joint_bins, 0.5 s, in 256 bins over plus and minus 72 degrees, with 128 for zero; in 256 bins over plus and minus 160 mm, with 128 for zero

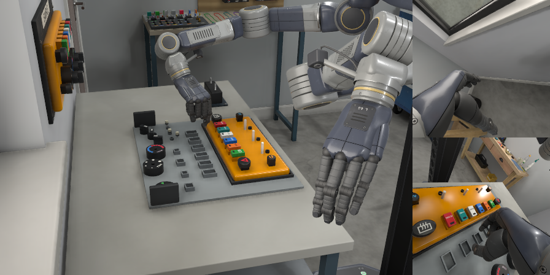R joints 31 81 -91 42 119 -97 -113, 541 -221 86, 0 0 -100, -55 84 0, 19, tips 15 23 124, 15 70 126, 7 44 74, -10 40 66, -22 39 60. L joints -1 83 58 91 -58 -93 -35, 473 505 282, 0 0 -100, -73 -68 0, 96, tips 15 12 123, 21 -106 124, 4 -106 125, -13 -107 122, -28 -104 102. Torso joints 607. Base. Camera 785 1051 673, -18 -88 -45, -98 21 -1

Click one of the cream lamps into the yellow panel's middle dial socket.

140 123 129 121 132 159 165 50 128 128 128 128 128 128 128 128 128 128 128 128 128 128 128 128 128 128 128 128 128 128 255 128 128 128 128 128 128 128 128 128 128 128 128 128 128 128 129 128 128 128
